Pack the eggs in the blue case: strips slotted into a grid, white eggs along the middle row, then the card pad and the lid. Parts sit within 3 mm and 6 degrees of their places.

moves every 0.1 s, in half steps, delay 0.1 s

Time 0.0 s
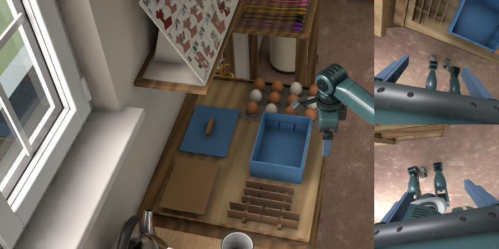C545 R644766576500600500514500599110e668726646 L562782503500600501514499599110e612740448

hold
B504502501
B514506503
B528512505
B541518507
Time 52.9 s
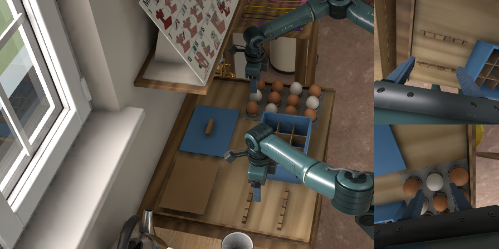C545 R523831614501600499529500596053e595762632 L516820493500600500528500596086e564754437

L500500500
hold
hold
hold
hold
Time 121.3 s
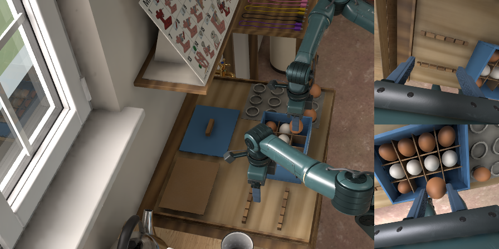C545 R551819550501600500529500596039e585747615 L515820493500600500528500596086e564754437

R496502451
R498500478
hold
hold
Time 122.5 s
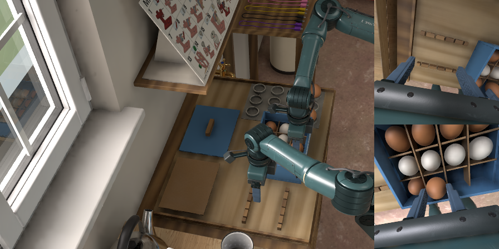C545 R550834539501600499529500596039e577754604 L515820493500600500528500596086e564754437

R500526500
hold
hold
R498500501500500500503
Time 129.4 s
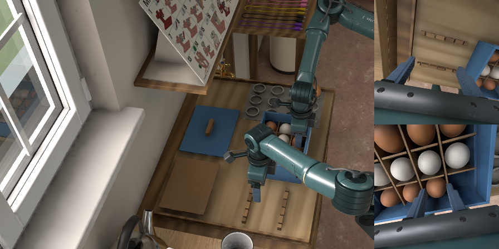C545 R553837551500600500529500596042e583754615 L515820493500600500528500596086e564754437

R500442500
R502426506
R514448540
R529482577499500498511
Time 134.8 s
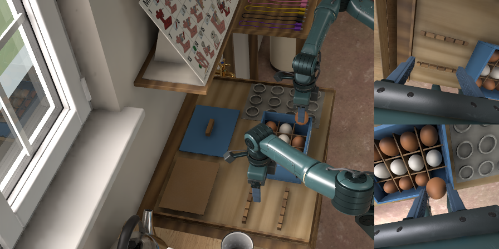C545 R556819562500600500529500596040e593751627 L515820493500600500528500596086e564754437

hold
hold
hold
R501516502
R501536502
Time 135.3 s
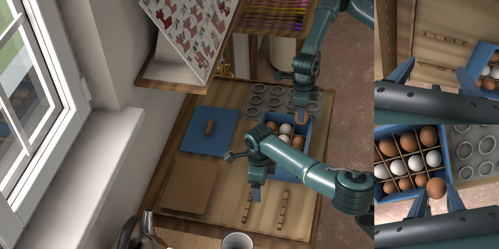C545 R556819563500600500529500596040e593752627 L515820493500600500528500596086e564754437

R501560504
R503574503
R503566503
R501546504e493516496
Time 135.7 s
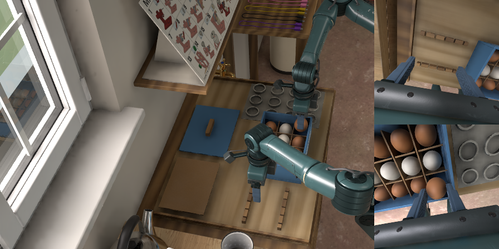C545 R557832563500600500529500596040e591758627 L515820493500600500528500596086e564754437

R501522504500500500500
hold
hold
R501502502
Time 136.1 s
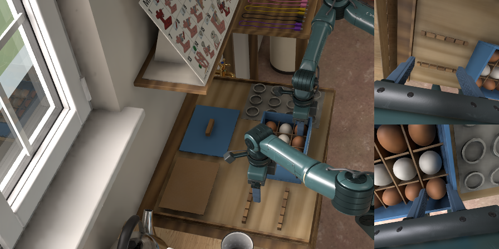C545 R556836564500600500529500596040e591759627 L515820493500600500528500596086e564754437

R501502502500500500503
hold
R501500504
R501490504
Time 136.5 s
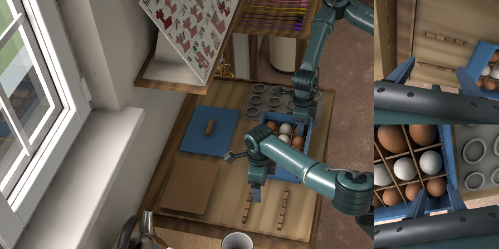C545 R556837563500600500529500596042e591759627 L516820493500600500528500596086e564754437

R501474502
R499444498
R496426501
R491442534501500504500
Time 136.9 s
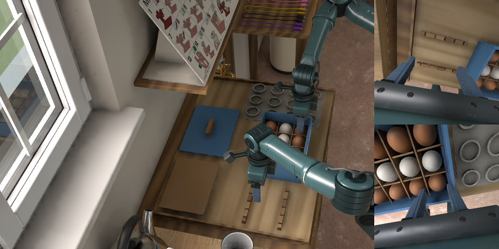C545 R556827563500600500529500596043e592755628 L516820493500600500528500596086e564754437

R487470570502500508540
R487486593502500508540e561500551
R486486596505498509540
R485486592505498509540
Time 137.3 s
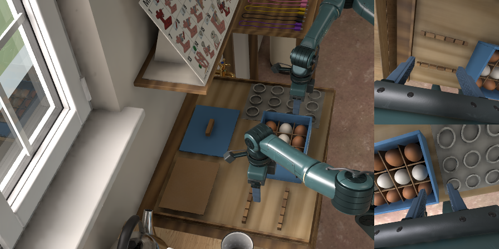C545 R553822581494600501529501596043e604754637 L516820493500600500528500596086e564754437

R486488589505500509540
R486488589503500510540
R488488581502500508539
R491492561504500505500
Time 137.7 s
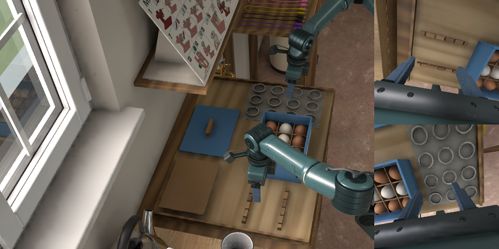C545 R551819599487599503528501596071e616758645 L516820493500600500528500596086e564754437

R494498537502500501500
R497500518
hold
hold
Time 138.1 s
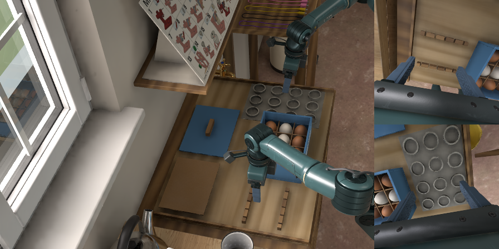C545 R550819604487599504528500596092e618759646 L515820493500600500528500596086e564754437

hold
hold
hold
R499500498
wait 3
L501500502502500499500
L502502508504496499500
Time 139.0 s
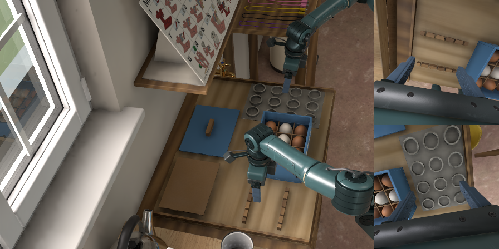C545 R550819604487599504528500596092e618759646 L516820493500600500528500596086e564754437

L504504520512488497500
L507506538519480494500e500502500
L511508551527472492500e500500500
L513506567533462491500e499506498
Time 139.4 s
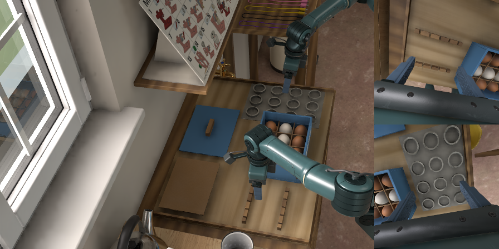C545 R550819604487599504528500596092e618759646 L516821499502599510518489598086e564755437

L514500577539452485500e500512494
L513492588548442478500e498514494
L508484591552434470500e500516492
L502474595553426462500e498518494
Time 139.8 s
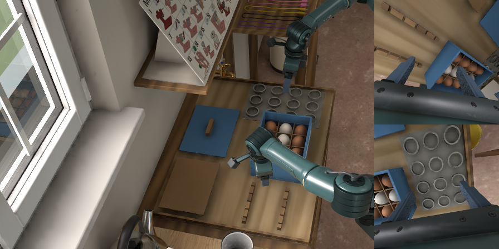C545 R550819604487599504528500596092e618759646 L519821516504591541478461589086e564758436

L494462593556420450500e498520494
L483454584559416444500e500518492
L469448572560410435500e501520489
L454446557561408424500e500522492
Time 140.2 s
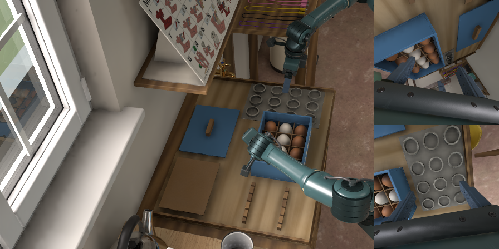C545 R550819604487599504528500596092e618759646 L516813534498565576421453538086e563761435

L442450538562408418500e500524492
L430458518562408413500e502518491
L424470497562412413500e502520491
L421488477560414412500e502522491
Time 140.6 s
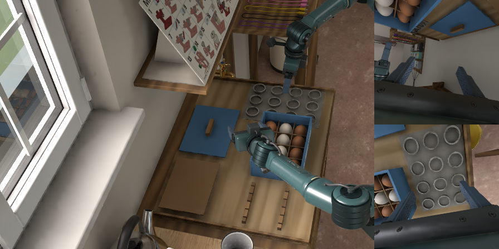C545 R550819604487599504528500596092e618759646 L504803541470535589407509465086e563765434

L422504460559416414500
L429518450558420419500
L441532440555424424500
L453542437550428429500
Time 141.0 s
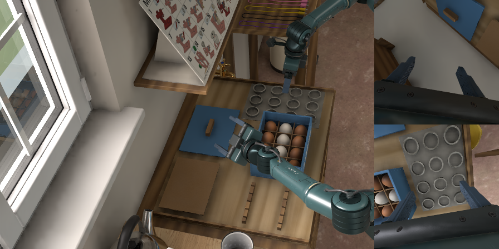C545 R550819604487599504528500596092e618759646 L488805532438527574464574443086e564769432

L463548438542434438500
L475550443537442448500e499514498
L487548448531450458500e499508498
L493542454525458466500
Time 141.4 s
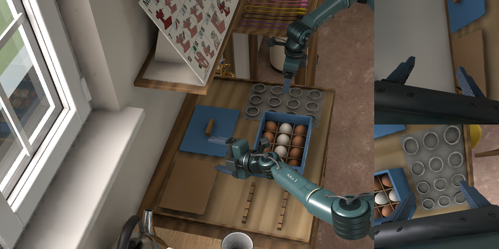C545 R550819604487599504528500596092e618759646 L482815519423538551523592467086e564772431

L498534463519466472500
L499524475511476482500
L501512487505486490500
L501504496
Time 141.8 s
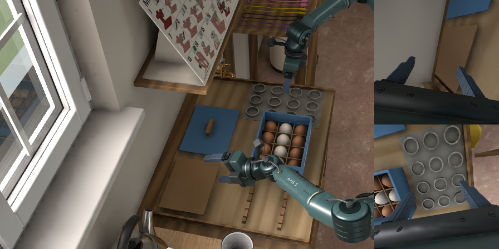C545 R550819604487599504528500596092e618759646 L481822512420546539544589486086e564774431

hold
hold
L498500501
L499508502502500506500
L499520504503500512500
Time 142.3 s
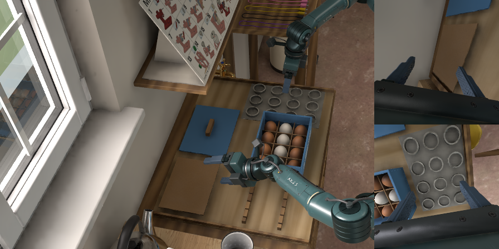C545 R550819604487599504528500596092e618759646 L481822512420546538545589487086e564775431

L499540504506500519500
L498550507510500526500e513590502
L498552507510500526500e519594507
L498544509507500523500e520580511
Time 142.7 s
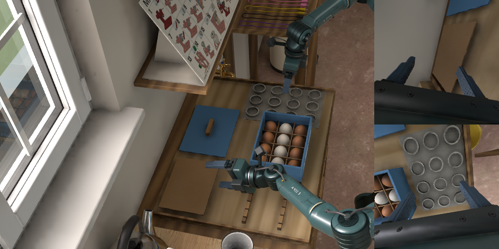C545 R550819604487599504528500596092e618759646 L481831513414532540531595491086e567792431

L497536505504500513500
L495530504
L494514502501500502500
hold
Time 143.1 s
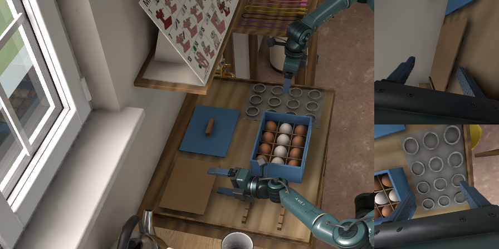C545 R550819604487599504528500596092e618759646 L480837514412524541523597493086e569800434

hold
L500504500
L498504501
L488502503
L479502508
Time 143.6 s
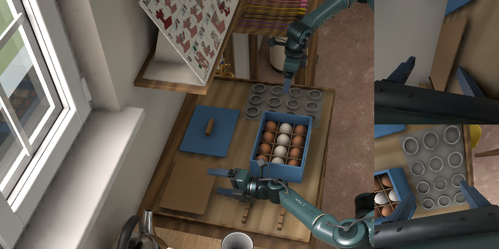C545 R550819604487599504528500596092e618759646 L479837514412523541523597493086e569800434

L474502510500498500500
L476502509
L479502506
L481502506
